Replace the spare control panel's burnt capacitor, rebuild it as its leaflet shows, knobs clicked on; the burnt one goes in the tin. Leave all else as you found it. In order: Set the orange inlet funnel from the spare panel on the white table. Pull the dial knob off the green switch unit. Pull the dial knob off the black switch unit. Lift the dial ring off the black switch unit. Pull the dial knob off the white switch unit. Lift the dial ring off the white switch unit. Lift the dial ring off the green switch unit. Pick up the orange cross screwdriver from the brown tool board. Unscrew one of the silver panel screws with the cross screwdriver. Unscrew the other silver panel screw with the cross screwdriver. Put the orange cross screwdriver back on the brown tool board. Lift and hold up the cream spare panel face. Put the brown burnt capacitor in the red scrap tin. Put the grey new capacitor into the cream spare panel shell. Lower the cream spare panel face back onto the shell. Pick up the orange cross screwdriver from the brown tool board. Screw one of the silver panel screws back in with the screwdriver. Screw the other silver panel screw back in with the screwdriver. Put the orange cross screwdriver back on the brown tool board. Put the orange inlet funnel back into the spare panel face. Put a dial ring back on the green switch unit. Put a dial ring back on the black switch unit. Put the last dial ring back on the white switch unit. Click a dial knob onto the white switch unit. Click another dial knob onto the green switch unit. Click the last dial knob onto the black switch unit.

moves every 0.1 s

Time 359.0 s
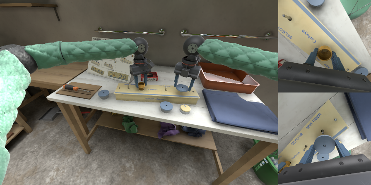C536 R562585379500600499582500443066e668547312 L506590392504600494410501457044e384537355

L500500497509500505500
L499504498505500503500
L499506499
L499509499
L499509498
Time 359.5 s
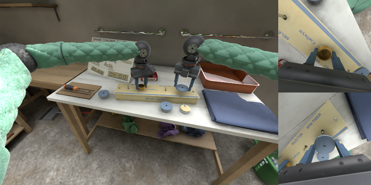C536 R562586379500600499582500443066e668547312 L506594392500600500410500457044e385536356

L499505498
hold
L500499499
hold
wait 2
L498498499
